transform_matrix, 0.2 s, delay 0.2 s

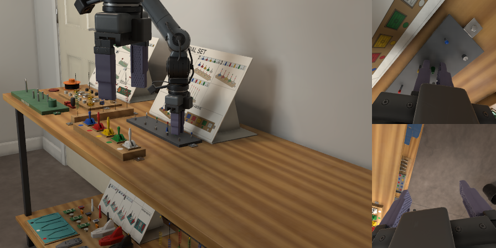R 522 -226 1100, 0 0 -100, 0 -100 0, 94. L 326 436 808, 0 0 -100, -2 -100 0, 18. Base. Camera 928 -904 1268, -38 88 -29, 92 40 2
right matrix: 1.000 0.000 0.000 0.522 0.000 -1.000 0.000 -0.226 0.000 0.000 -1.000 1.100; gripper: 0.094
left matrix: 1.000 -0.015 0.001 0.326 -0.015 -1.000 -0.001 0.436 0.001 0.001 -1.000 0.808; gripper: 0.018
base: 0.000 0.000 0.000

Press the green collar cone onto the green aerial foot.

left matrix: 1.000 -0.014 0.001 0.325 -0.014 -1.000 0.000 0.435 0.001 0.000 -1.000 0.809; gripper: 0.000
